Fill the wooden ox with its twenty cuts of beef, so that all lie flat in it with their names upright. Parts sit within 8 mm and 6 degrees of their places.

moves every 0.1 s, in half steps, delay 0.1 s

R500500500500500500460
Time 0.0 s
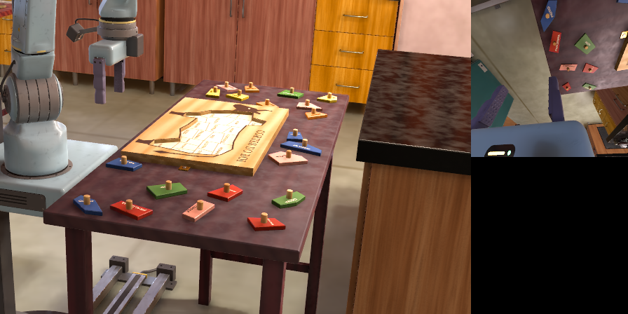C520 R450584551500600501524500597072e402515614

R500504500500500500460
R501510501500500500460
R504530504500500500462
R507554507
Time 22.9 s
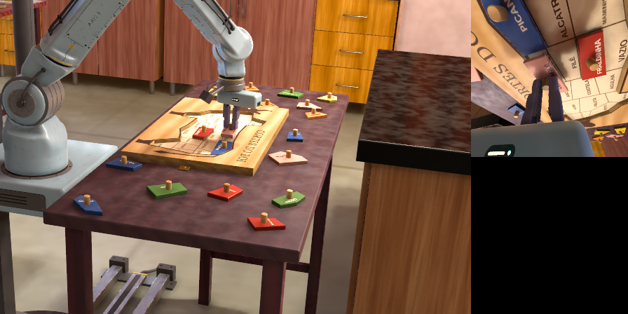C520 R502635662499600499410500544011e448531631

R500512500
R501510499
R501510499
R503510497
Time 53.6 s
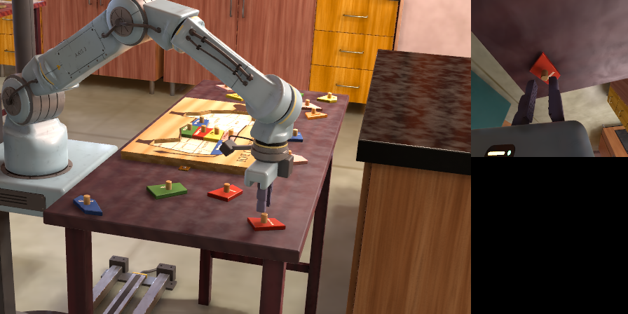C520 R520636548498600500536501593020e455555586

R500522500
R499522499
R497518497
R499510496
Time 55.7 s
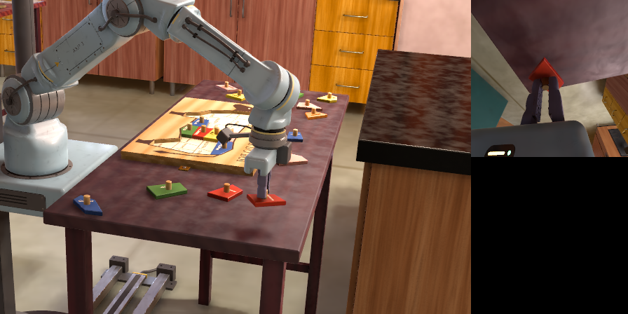C520 R518628550499600500528501596011e452550589

R465484594500434500500
R462492602500428500500
R461494604500428500500
R459494603500430500500
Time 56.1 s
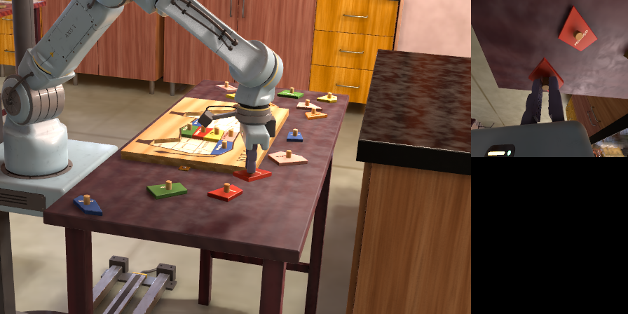C520 R511624569499600499483501598011e443537597

R461494604500428500500
R462496602501428501500
R461498604501428501500
R461498604500428500500
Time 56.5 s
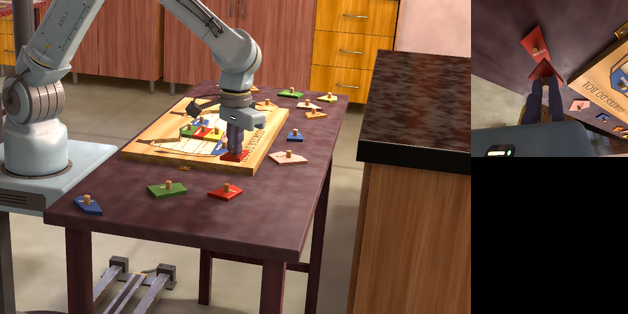C520 R502623591499600499434500576011e435528604

R462500602500430500500
R461502604499428501500e476482524
R459504603499428501500e479484524
R459506603501430501500
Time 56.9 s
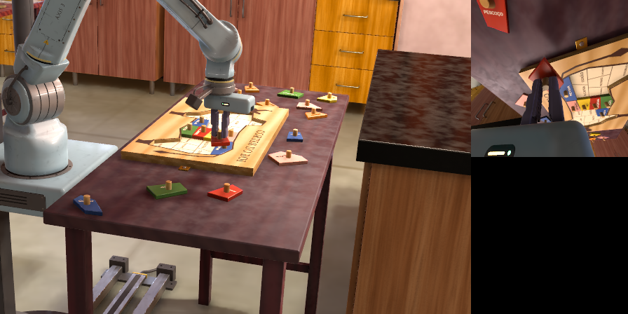C520 R494623614499600499405500530011e429523611

R461506604501430501500
R462506602500428500500
R462508600500432500500
R465516591501438501500
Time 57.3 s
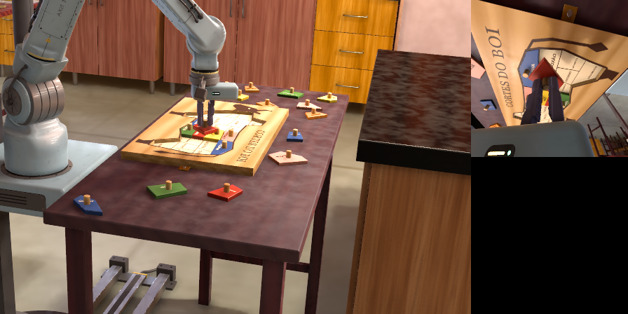C520 R485625636499600498403499476011e427520617

R470524574501448501500
R482530547500466500500
R491534527500484500500
R497530509501494501500
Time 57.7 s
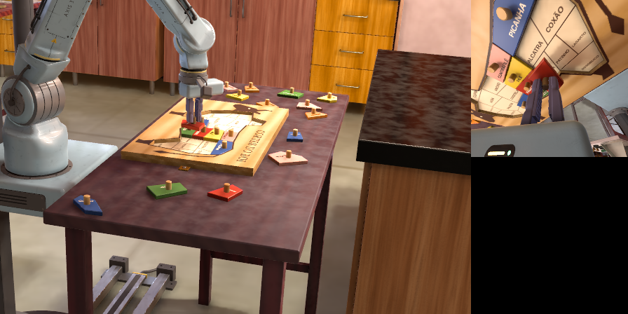C520 R479629652500600498419499441011e430521621

R499522501
R500512500
hold
hold
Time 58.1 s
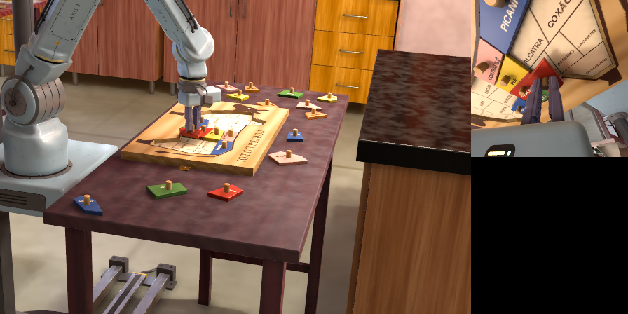C520 R478634654499600498421498439011e434523621

hold
R501500499
R503504494501502499500
R504508493
R504510496
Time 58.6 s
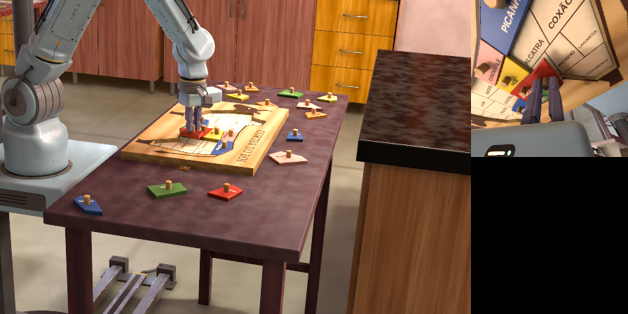C520 R479635653500600499421499439011e434523621

R500510500
R499510501
R497510503
R497510503
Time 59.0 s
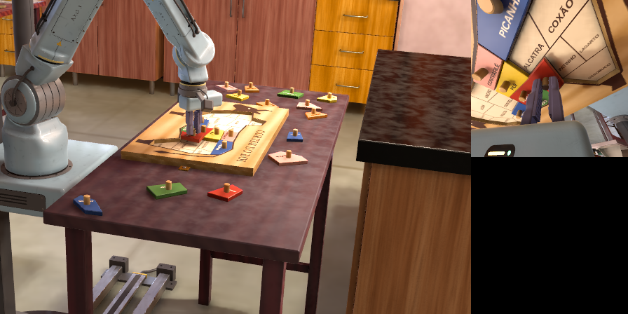C520 R479637653500600499420499440011e436524621

R496508504
R497506503
hold
hold
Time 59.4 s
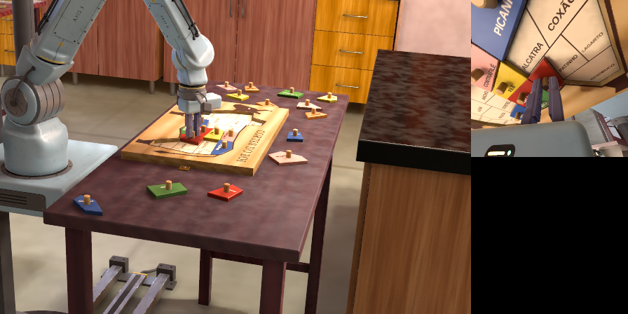C520 R479638653500600499420499440011e437525621

R500500500
hold
hold
hold
R500500500500500500509
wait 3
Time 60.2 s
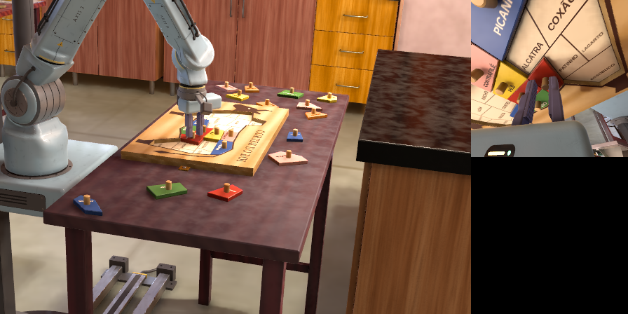C520 R479638653500600499420499440020e437525621

R500498500
R497480497
R496456496
R494436497
R497428500
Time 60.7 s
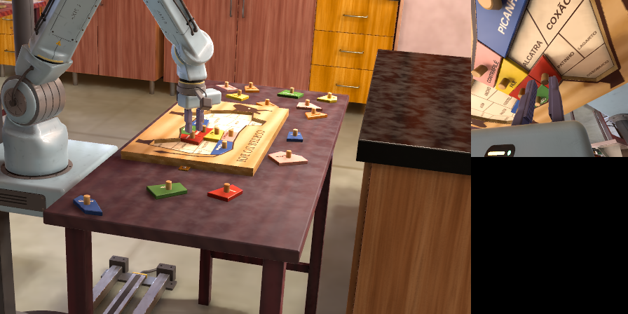C520 R478634653500600499420499440020e433523621

R500446500
R500474500
hold
hold
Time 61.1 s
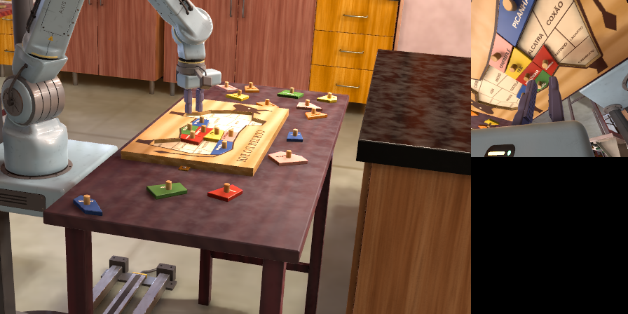C520 R478623653500600499420499439020e424519622

hold
hold
hold
B500502500
B500508500
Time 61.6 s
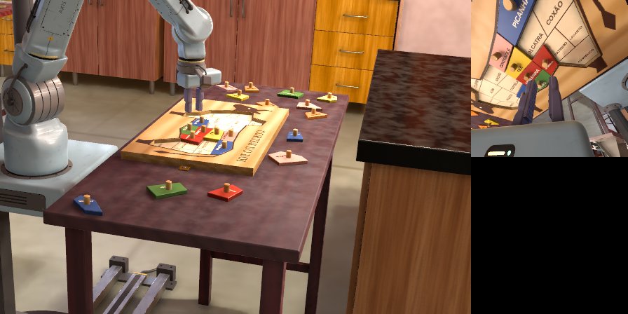C520 R478623653500600499420499440020e424519622

R501500501 B500517500
B500527500
B500536500
B500544500
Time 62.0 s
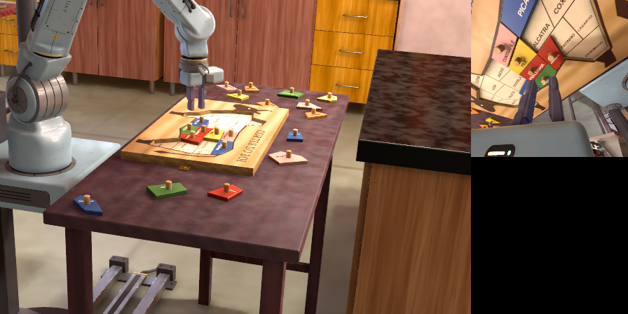C520 R479623659500600499420499440020e426519628

B500550500
B500556500
B500561500
B500565500
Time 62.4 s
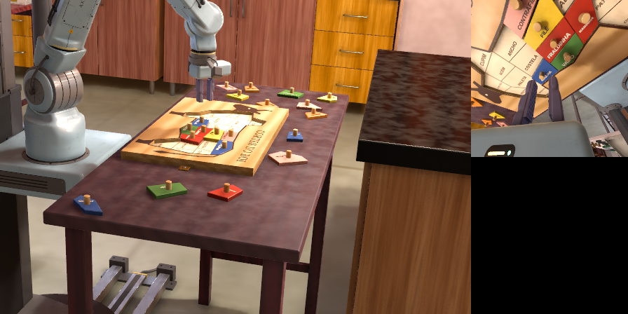C520 R484623680500600499420499440020e431519649

B500566501
B500566501
B500565500
B500563500
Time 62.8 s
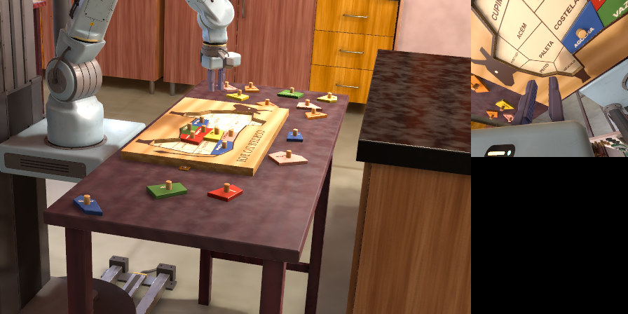C520 R491623708500600499420499439020e438519677

B500559500
B500555500
B500548500
B501541500
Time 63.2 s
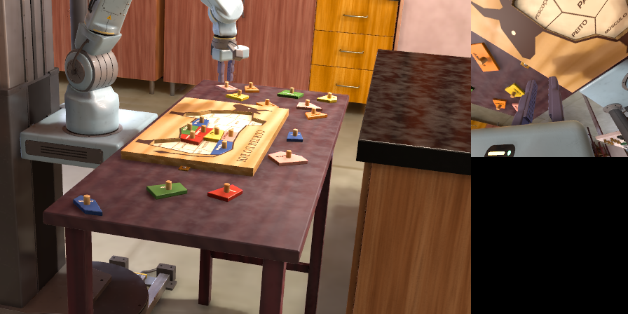C520 R497623734500600499420499439020e444519702

B501533500
B499524500
B499514500
hold
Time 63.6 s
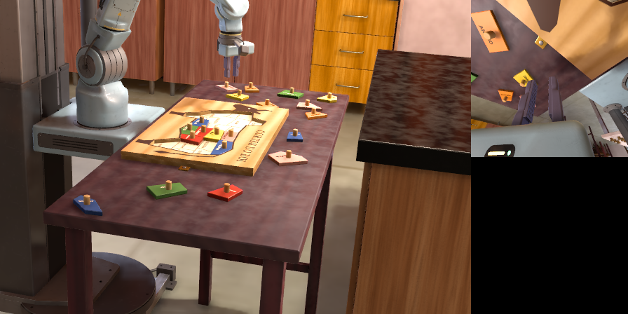C520 R501623748500600499420499439020e447519717

hold
hold
hold
hold
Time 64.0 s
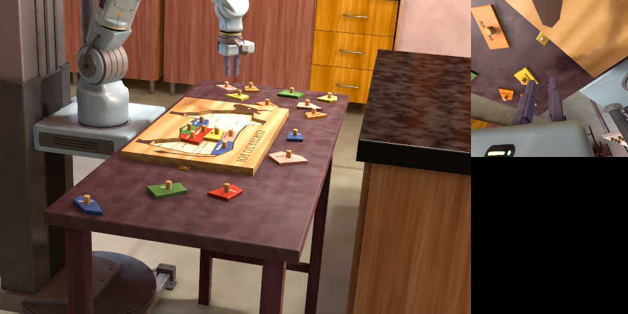C520 R501623749500600499420499439020e447519718

hold
R503500503
R510498507
R531494522
R554492539
